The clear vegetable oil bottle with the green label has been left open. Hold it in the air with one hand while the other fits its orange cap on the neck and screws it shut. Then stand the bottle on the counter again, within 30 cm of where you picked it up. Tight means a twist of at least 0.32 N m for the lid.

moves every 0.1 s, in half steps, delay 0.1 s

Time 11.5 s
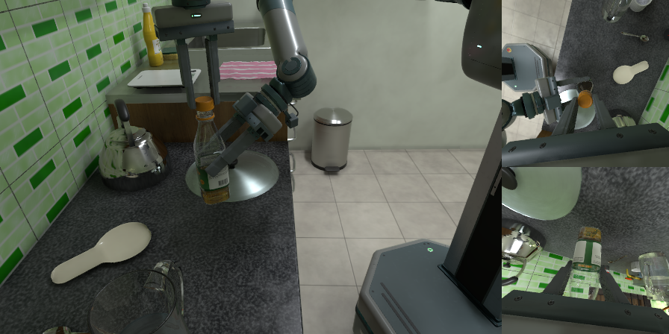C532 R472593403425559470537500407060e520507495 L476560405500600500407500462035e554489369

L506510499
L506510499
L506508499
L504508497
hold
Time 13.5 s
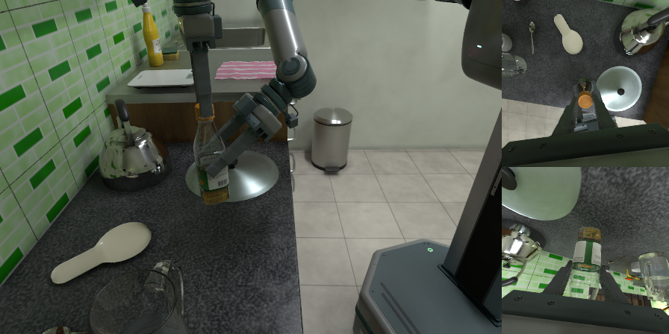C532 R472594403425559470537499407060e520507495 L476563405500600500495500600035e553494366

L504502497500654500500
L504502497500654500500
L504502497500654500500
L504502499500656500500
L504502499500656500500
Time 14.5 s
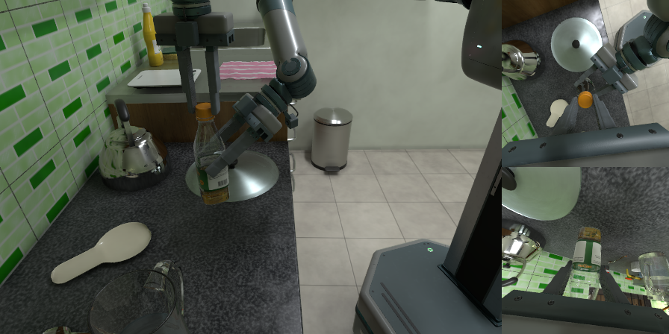C532 R472594403425559470537499407060e520508495 L476563405500600500595500468035e552498365

L504502499500640500500
L504502501500624500500
R504496499 L504504501500596500500
L506504501500570500500
L506502499500544500500
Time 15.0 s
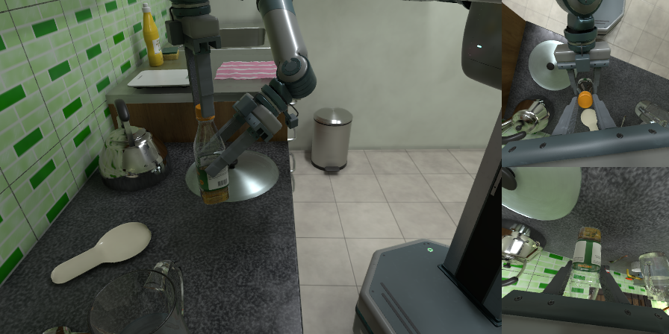C532 R472594403425559470536500407060e520508495 L475563405500600500540500408035e552499366

hold
hold
hold
hold
hold
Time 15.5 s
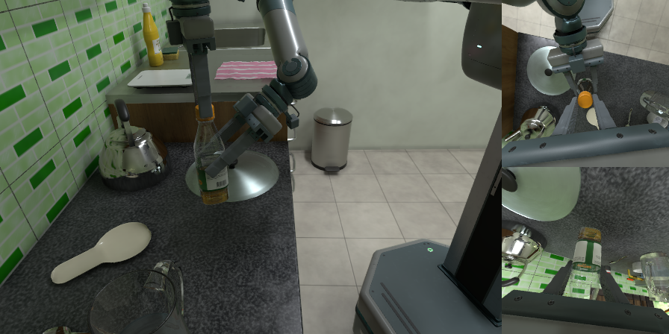C532 R472594403425560472535500406060e519507494 L475563405500600500529500404035e552499366

L506502499500506500525
hold
hold
hold
R502508500 L506486499
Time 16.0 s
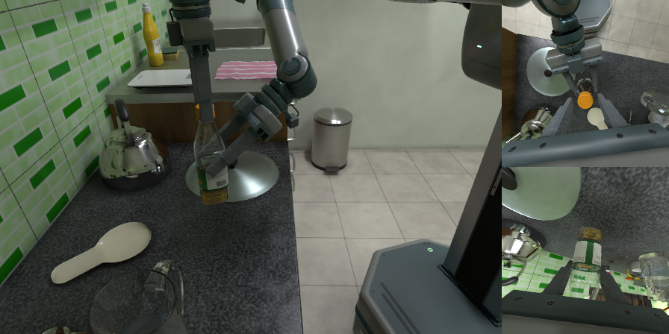C532 R472593403425559470537500407060e520507494 L475564405500600500527500404060e552499365

R502530498 L506468499
R502552498 L515454493e506470497
R502566498 L536452483e509462458
R502566498 L555460470
R502556498 L574472460
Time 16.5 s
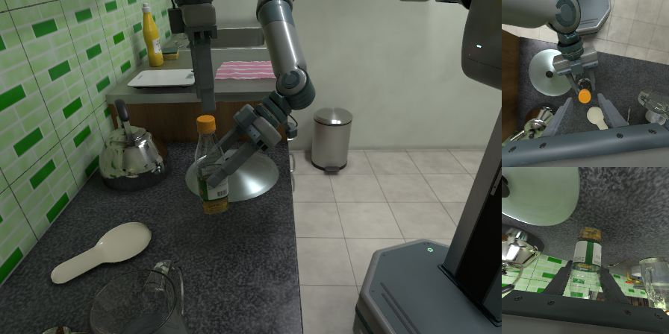C532 R472602403425559470537500407060e519512494 L478558404500600500526500404060e553495364

R504542497 L578482458
R504530499 L571488463
R504518499 L554492474
hold
R502502500 L519496493
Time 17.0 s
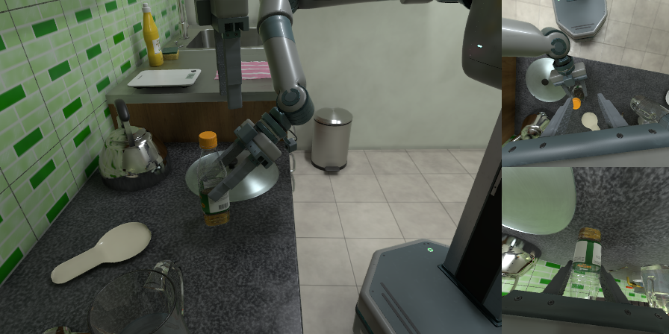C532 R472609403425559470537500407060e519520492 L491555397499600500526500404060e557489343

hold
hold
hold
hold
L502498500
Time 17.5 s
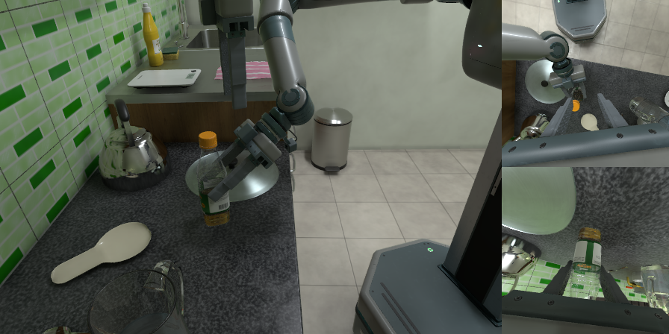C532 R472609403425559470537500407060e519520492 L491555396500600500527500404060e557489342

hold
L498498502
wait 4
R502498500
hold
hold
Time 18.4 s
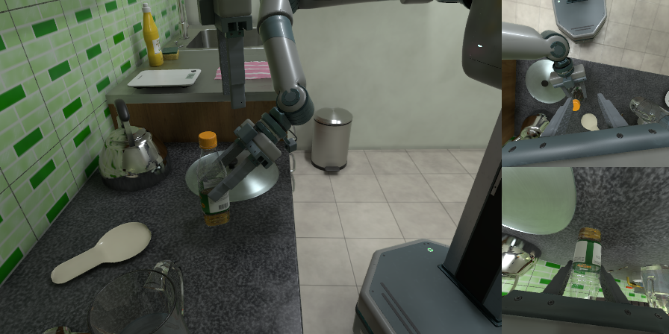C532 R472609403425559470537500407060e519520492 L491555397500600500526500404060e557489343

hold
R502496500
hold
hold
hold
hold
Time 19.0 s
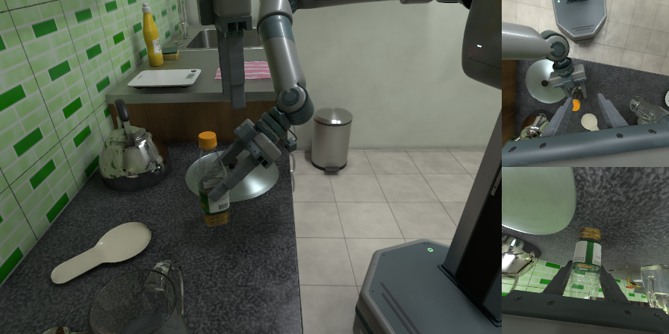C532 R472609403425559470537500407060e519520492 L491555397500600500526500404060e557489343

R502498500500500500536
hold
hold
hold
R515490503
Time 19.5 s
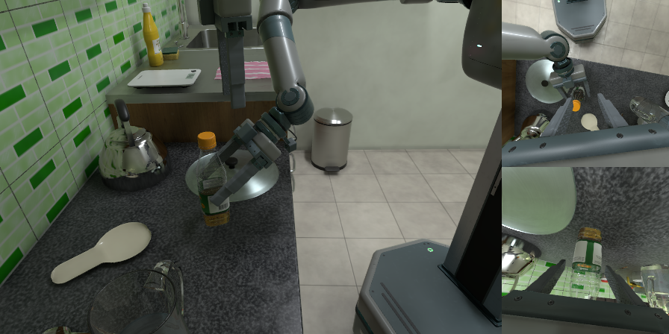C532 R471609403425559470537500407096e519520492 L491555397500600500526500404060e557489343

R537474514
R565454523
R590432535
R598426537
R590428535500502502500
